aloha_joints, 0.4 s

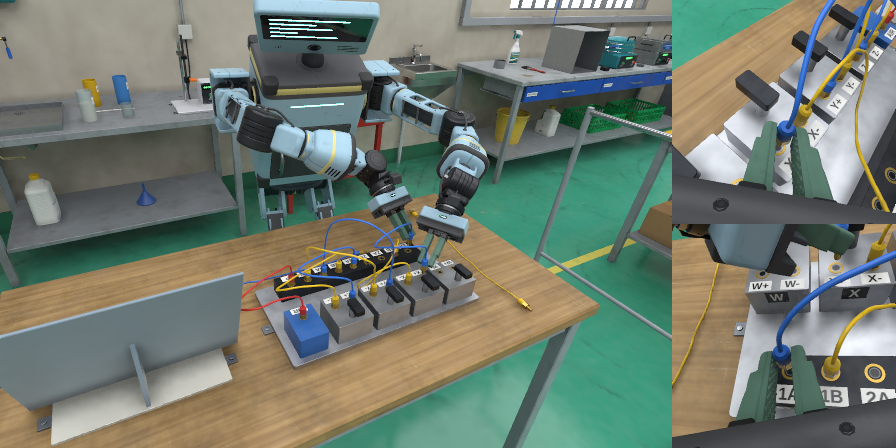R joints 120 0 -112 89 -139 58 92, 589 111 92, 72 26 -65, 34 -94 0, 14. L joints 108 26 -93 63 -71 36 -28, 725 85 109, 46 -61 -64, -79 -61 0, 14. Torso joints 431. Base. Camera 1397 -419 696, -79 32 -52, 35 94 4
[1.885, 0.454, -1.617, 1.091, -1.237, 0.621, -0.485, 0.13, 2.087, 0.008, -1.953, 1.547, -2.419, 1.017, 1.611, 0.13, 0.431, 0.000, 0.000, 0.000]

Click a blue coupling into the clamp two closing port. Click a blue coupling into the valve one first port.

[1.856, 0.447, -1.612, 1.077, -1.237, 0.605, -0.508, 0.00, 2.053, 0.004, -1.965, 1.537, -2.460, 1.013, 1.631, 0.00, 0.431, 0.000, 0.000, 0.000]
